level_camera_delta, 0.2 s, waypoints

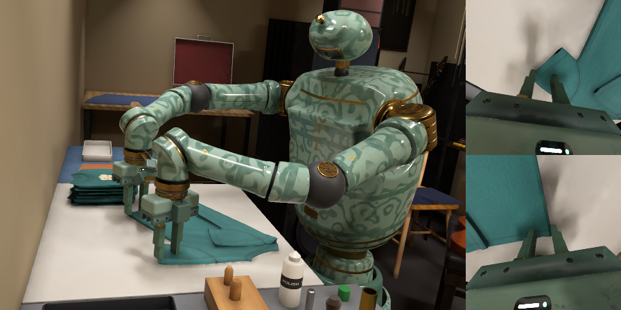R -205 421 1072, 0 100 0, -72 0 -69, 30. L -95 421 857, -1 100 0, 72 1 69, 30. Base. Camera 443, 2 24 97, 100 -9 0

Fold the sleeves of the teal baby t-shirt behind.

R500504501 L500504501
